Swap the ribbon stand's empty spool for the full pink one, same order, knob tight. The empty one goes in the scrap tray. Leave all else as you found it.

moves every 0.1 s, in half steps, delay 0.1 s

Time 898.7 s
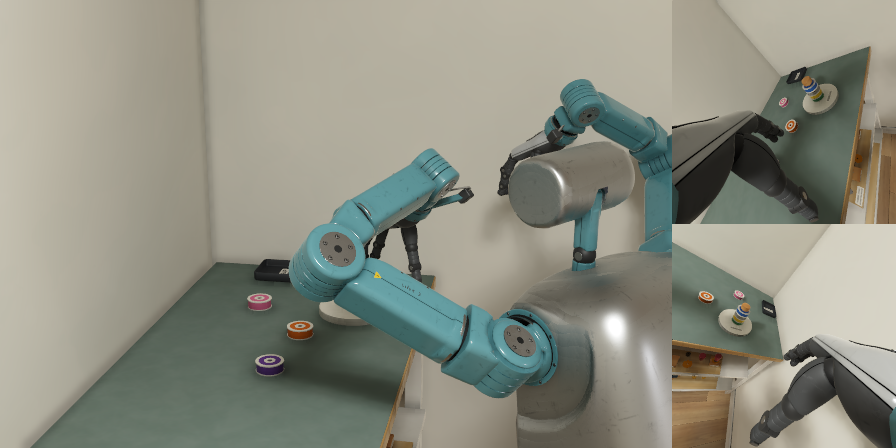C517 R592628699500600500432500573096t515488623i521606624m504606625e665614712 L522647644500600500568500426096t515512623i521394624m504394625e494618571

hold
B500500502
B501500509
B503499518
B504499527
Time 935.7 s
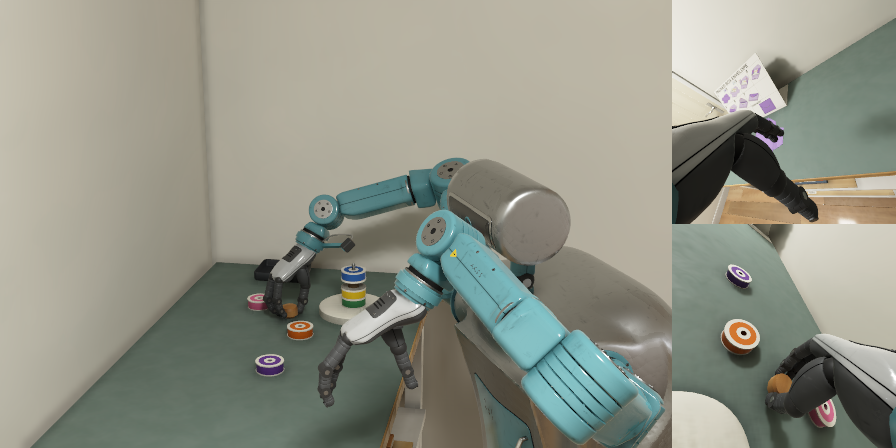C517 R471694710500600500415500447026t516525624i522565625m504567625e558628715 L509647529500600500596500529096t515512623i521394624m504394625e563619471

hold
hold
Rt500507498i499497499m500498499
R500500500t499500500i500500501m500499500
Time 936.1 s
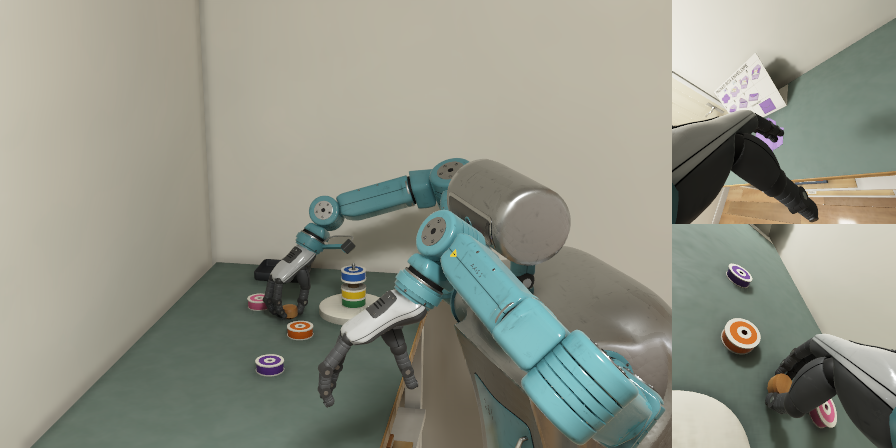C517 R471694710500600500415500447026t516525624i521565625m504567625e558628715 L509647528500600500596500529096t515512623i521394624m504394625e563619471

Rt500499500i500501500m500501500
Rt500498500i500501500m500502500
Rt500498500i500502499m500502500
R500496500t500498500i500503500m500503500
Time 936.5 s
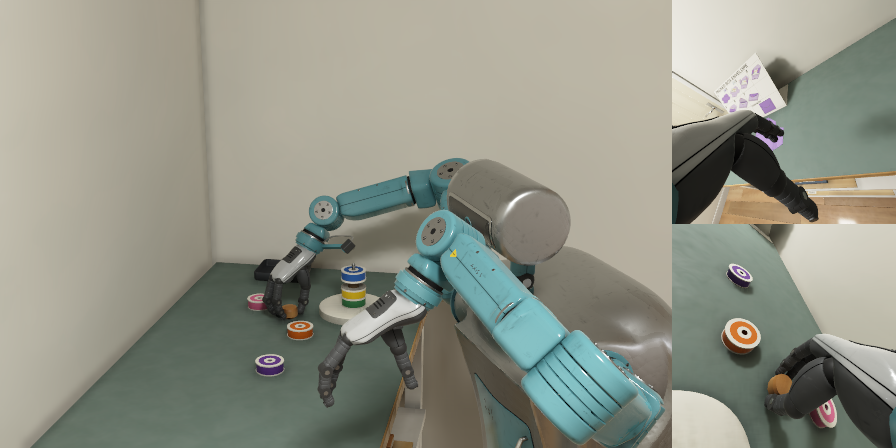C517 R471694710500600501415501447030t516522624i521567625m504569625e558628715 L509647528500600500596500529096t515512623i521394624m504394625e563619471

R500480500t500493500i500510500m500508500
R501460502t500488500i500515500m500513500
R506434501t500483500i500518500m500517500
R514418502500504500500t500485500i500515500m500515500e524484493
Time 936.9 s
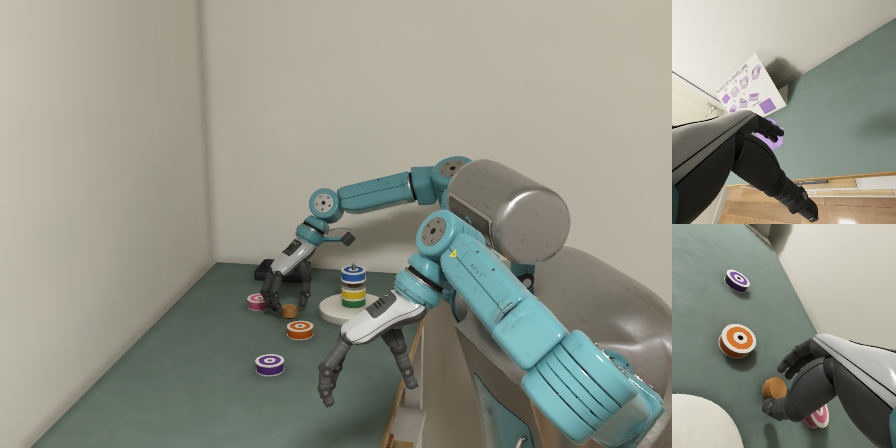C517 R472686710500600501415501447054t516512624i521581625m504581625e559625714 L509647528500600500596500529096t515512623i521394624m504394625e563619471

R529424506500526500500i500510500e548478485
R544440510500552500500e571472476
R557454511500566500500e586470469
R564460514498570501500e588474462
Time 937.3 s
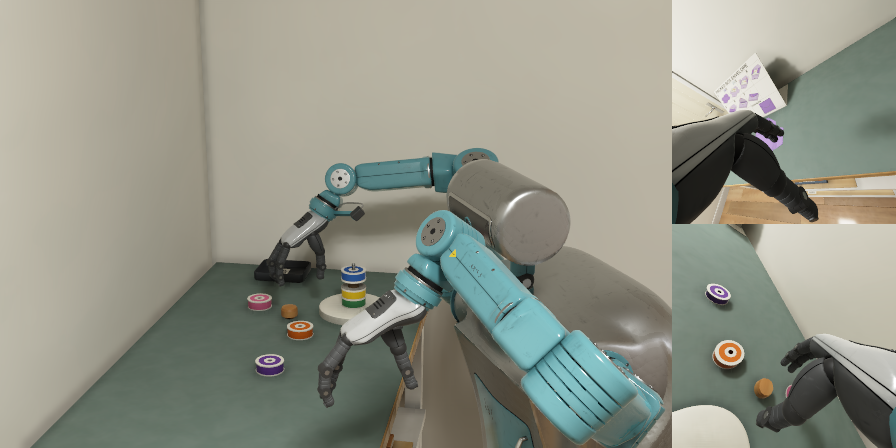C517 R480673712501600501403501475074t516502624i522591625m504591625e573620710 L509647528500600500596500529096t515512623i521394624m504394625e563618471

R568464516498570501500e582476457
R566464514498570501500e576496466
R566464514499570498500e568534489
R566466517499570498500e555558505
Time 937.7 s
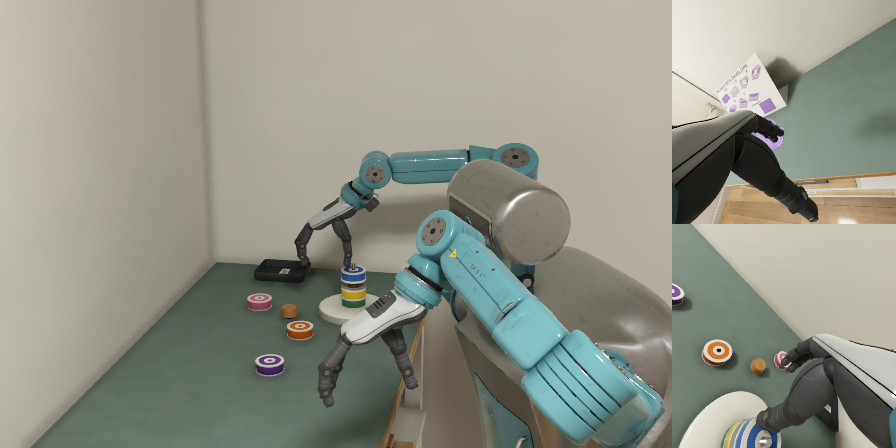C517 R494665715500600500403500525074t516502624i522591625m504591625e589620703 L509647528500600500596500529096t515512623i521394624m504394625e563618471

R560472516500568500500e537556508
R551482513500560500500e523542508
R533510506500538500500e511542512
R515534504e504546517
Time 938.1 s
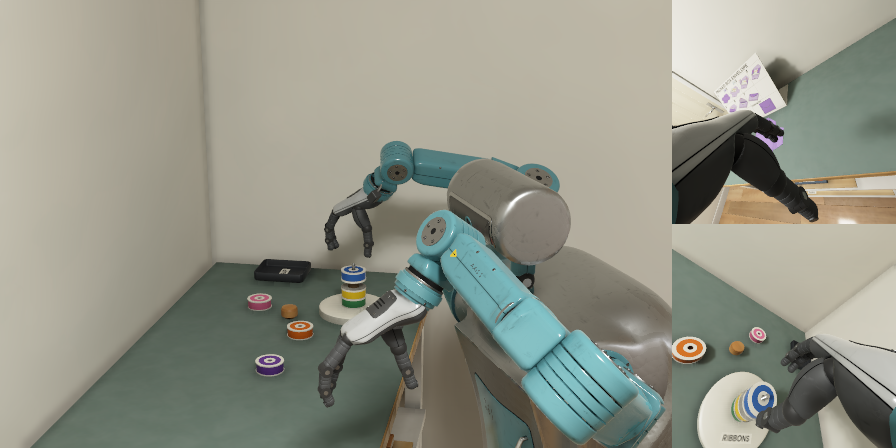C517 R505662718499600500421499561074t516502624i522591625m504591625e596631705 L509647528500600500596500529096t515512623i521394624m504394625e563618471

R504534502e499540516
R500516500e495526511
Re496512505
hold
